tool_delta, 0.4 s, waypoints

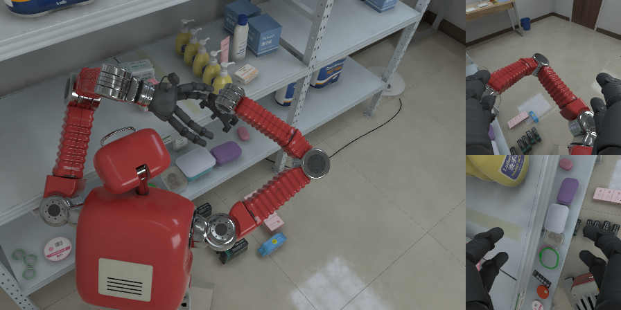R 35 1060 1052, -13 84 53, 73 44 -51, 98, tips 18 -57 147, 18 57 147, -18 57 147, -18 -57 147. L -5 746 737, 90 43 7, 3 11 -99, 126, tips 18 74 147, 18 -74 147, -18 -74 147, -18 74 147. Camera 1913, 7 77 63, 100 -9 0

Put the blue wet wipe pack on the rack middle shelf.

R498587552487502502478t500511500i500489500m500489500r500511500 L500499500500500500500
